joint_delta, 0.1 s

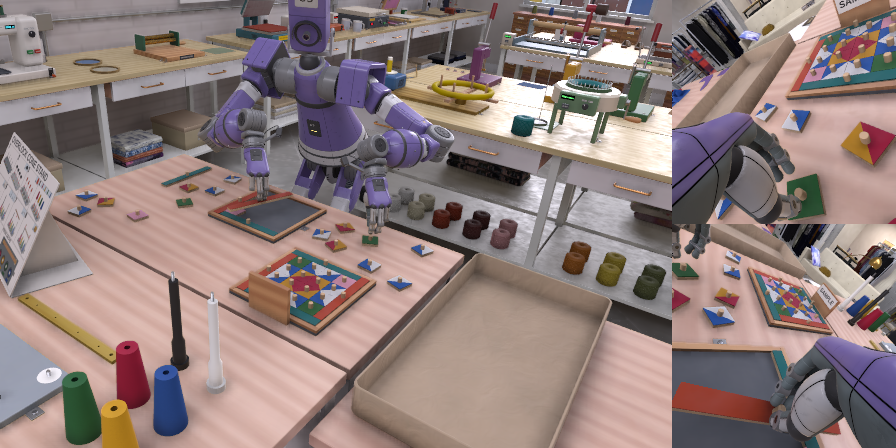R joints 81 10 -54 100 37 -85 24, 518 86 78, 0 0 -100, 76 65 0, 5, tips 15 36 124, 24 55 125, 6 57 125, -10 41 65. L joints 36 68 -8 116 36 -85 67, 471 430 53, 0 1 -100, -76 -65 -1, 24, tips 15 -27 125, 24 -66 125, 6 -66 125, -10 -40 66. Torso joints 403. Base. Camera 1781 924 777, -81 -37 -46, -45 89 7

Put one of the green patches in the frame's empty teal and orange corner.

R509468487471517519462498t500501500i500499500m500499500r500500500 L500500500500500500500499t500500500i500499500m500500500r500500500 B500500500
